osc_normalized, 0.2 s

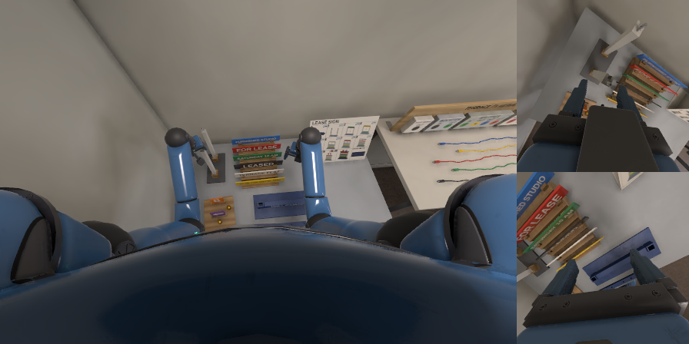R 502 -198 313, 14 2 -99, -35 -93 -7, 94. L 544 271 355, 38 2 -92, 40 -90 15, 56. Base. Camera 92 -2 1049, 43 -1 -90, -3 -100 0

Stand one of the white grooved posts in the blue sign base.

[0.000, 0.000, 0.000, 0.000, 0.000, 0.000, -1.00, -0.003, -0.026, -0.010, 0.134, -0.027, -0.324, -0.19, 0.000, 0.000, 0.000]
